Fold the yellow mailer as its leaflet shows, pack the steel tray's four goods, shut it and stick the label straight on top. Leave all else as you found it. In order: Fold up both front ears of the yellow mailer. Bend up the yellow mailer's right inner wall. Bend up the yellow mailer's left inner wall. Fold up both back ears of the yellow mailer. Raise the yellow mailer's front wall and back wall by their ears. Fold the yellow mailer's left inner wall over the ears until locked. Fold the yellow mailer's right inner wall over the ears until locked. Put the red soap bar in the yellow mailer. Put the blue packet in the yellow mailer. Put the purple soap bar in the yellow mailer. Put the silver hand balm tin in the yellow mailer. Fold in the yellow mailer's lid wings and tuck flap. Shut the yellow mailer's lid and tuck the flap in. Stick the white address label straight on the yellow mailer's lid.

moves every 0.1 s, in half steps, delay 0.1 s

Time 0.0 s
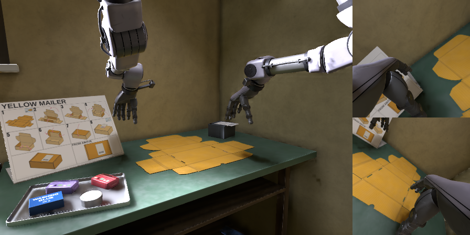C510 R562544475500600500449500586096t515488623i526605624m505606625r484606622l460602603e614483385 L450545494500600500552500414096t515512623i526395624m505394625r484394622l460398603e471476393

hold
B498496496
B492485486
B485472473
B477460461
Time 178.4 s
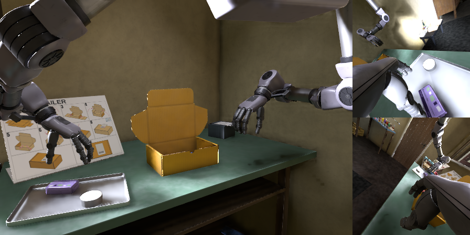C510 R569553461488599493415486449062t515508624i524585625m505585625r486585621l464586610e629515411 L415562416501600501400501501096t515511623i526395625m505395626r484395622l460399604e434482364

L487506494
hold
hold
hold
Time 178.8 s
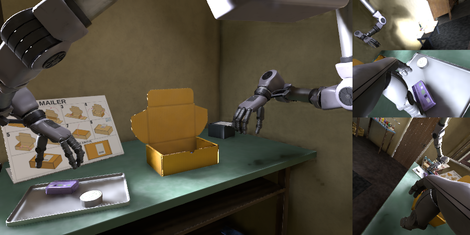C510 R569553461488599493415486449062t515508624i524585625m505585625r486585621l464586610e629515411 L411564413501600500400501504096t515511623i526395625m505395626r484395622l460399604e434483367

hold
hold
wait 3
L503520501
L503540503
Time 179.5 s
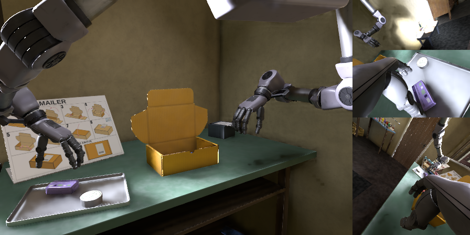C510 R569553461488599493415486449062t515508624i524585625m505585625r486585621l464586610e629515411 L411564413500600500400500504096t515511623i526395625m505395626r484395622l460399604e434483367

L504550505
L502548506
L501542502
L500536500
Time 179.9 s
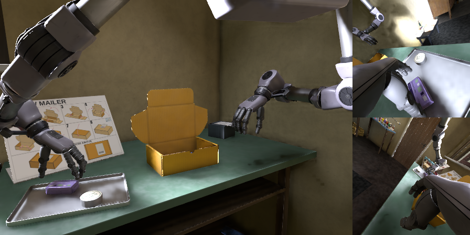C510 R569553461488599493415486449062t515508624i524585625m505585625r486585621l464586610e629515411 L411573414501600500400501504096t515511623i526395625m505395626r484395622l460399604e437488374

L500534500
L500532500
L500520500
hold
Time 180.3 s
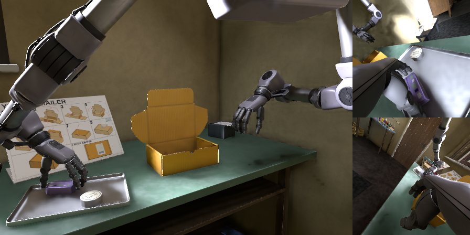C510 R569553461488599493415486449062t515508624i524585625m505585625r486585621l464586610e629515411 L411581414501600500400501504096t515511623i526395625m505395626r484395622l460399604e438491380

hold
Lt500496501i500504501m500501500r500502500l500501501
Lt500492501i499507501m500504500r500505500l501504502
Ll501503502
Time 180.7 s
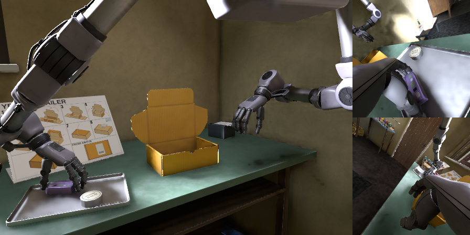C510 R569553461488599493415486449062t515508624i524585625m505585625r486585621l464586610e629515411 L411582414500600500400500504096t515509624i526398625m505396626r484397622l461400604e439491381

Lt500495500i500505500m500504500r500505500
Lt500496500i500504500m500504500r500505500l500502501
Lt500496500i500504500m500504500r500505500l501504502
Lt500498500i500501500m500505500r500505500l501504502
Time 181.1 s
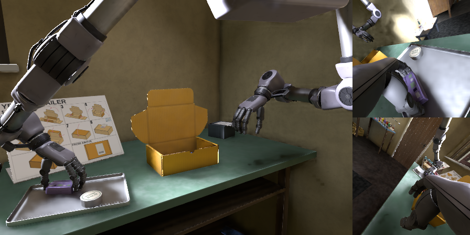C510 R569553461488599493415486449062t515508624i524585625m505585625r486585621l464586610e629515411 L411582414500600500400500504084t515502624i525404626m505401625r485403622l462404606e439491381

Lt500501500i500499500m500505500r500505500l501504502
Lm500505500r500501500l501504502
Lm500505500l501504502
Lt500498500m500499500r500501500
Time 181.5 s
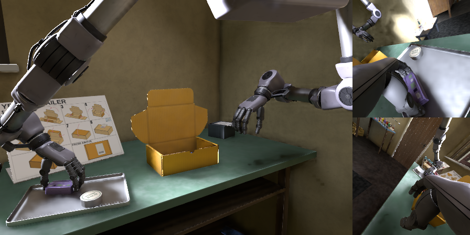C510 R569553461488599493415486449062t515508624i524585625m505585625r486585621l464586610e629515411 L411582414500600500400500504083t515503624i525404625m505406625r485406621l463410609e439491381

Lt500493501i500503500m500500499l500501500
Lt500488502i500505501m500501500
Lt500487501i500506501m500504500r500502500l499497499
Lr500503500
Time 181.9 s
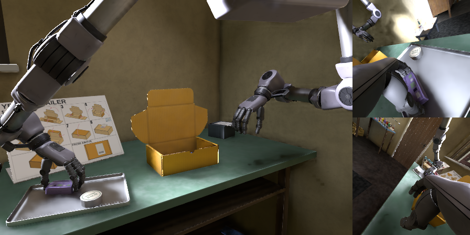C510 R569553461488599493415486449062t515508624i524585625m505585625r486585621l464586610e629515411 L411582414500600500400500504080t515501625i525405626m505405625r485406621l464414610e439491381

Lm500505500
Lt500490501
Lr500504501
hold
hold
Lt500489501m500504500r500502500
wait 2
L500474500501498502500
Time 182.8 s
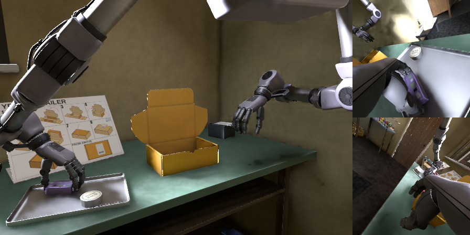C510 R569553461488599493415486449062t515508624i524585625m505585625r486585621l464586610e629515411 L411582414501600500400501504080t515501625i525406626m505406625r485407622l463412609e439491381

L501448502
L508434504500498500500
L524428515499496498500
L551436531499490498500
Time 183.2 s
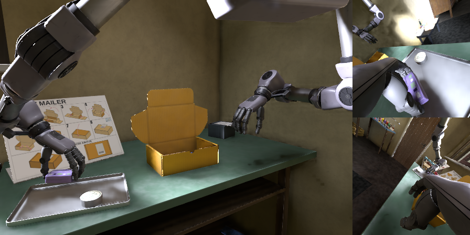C510 R569553461488599493415486449062t515508624i524585625m505585625r486585621l464586610e629515411 L413571415500600500400500502080t515501625i525406626m505406625r485407622l463412609e437488372

L574450542500484500500
L585458548500482500500
L588460551501482497500
L589466553501482497500
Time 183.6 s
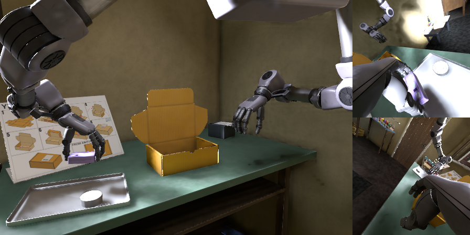C510 R569553461488599493415486449062t515508624i524585625m505585625r486585621l464586610e629515411 L429560424499600499400499491080t515501625i525406626m505406625r485407622l463412609e436483362

L591476553502480499500
L594486556502478499500
L594494556501478497500
L594496556501478497500
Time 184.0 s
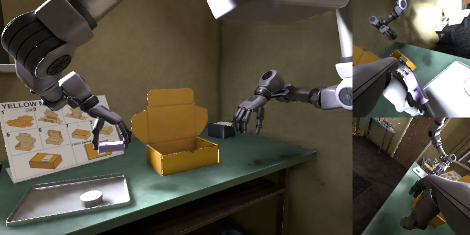C510 R569553461488599493415486449062t515508624i524585625m505585625r486585621l464586610e629515411 L448555435499600500403499477080t515501625i525406626m505406625r485407622l463412609e440486359

L596496555502478499500
L595498553500482500500
L594500556500484500500
L592502556502488499500
